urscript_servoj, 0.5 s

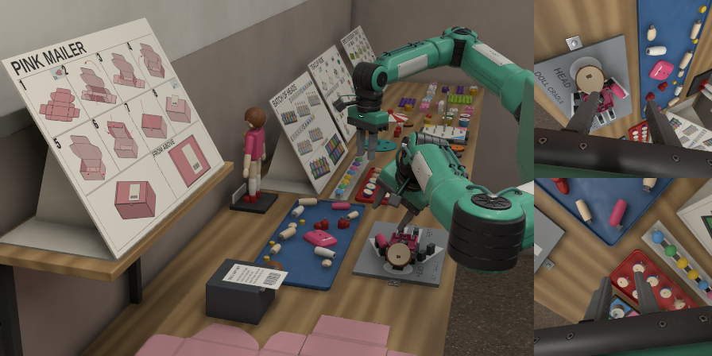R joints 119 64 -117 118 100 -84 7, 494 -334 151, -1 -1 -100, 68 -73 0, 30. L joints 93 52 -90 136 79 -60 -35, 445 87 154, 25 -49 -84, 78 -41 48, 60. Torso joints 553. Base. Camera 538 1589 773, 11 -93 -34, -99 -12 1
servoj([2.0719, 1.1186, -2.0401, 2.0543, 1.7535, -1.4744, 0.1235]) # right
rq_move(186) # right
servoj([1.6193, 0.9131, -1.5708, 2.3783, 1.3807, -1.0396, -0.6131]) # left
rq_move(115) # left
set_torso([0.553])
set_base([0.000, 0.000, 0.0000])

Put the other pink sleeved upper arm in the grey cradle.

servoj([1.8979, 0.9385, -2.0888, 1.9292, 1.6661, -1.2698, 0.7017]) # right
servoj([1.3027, 1.2111, -1.2600, 2.2956, 1.9980, -0.5556, -1.8156]) # left
set_base([0.000, 0.000, -0.0008])
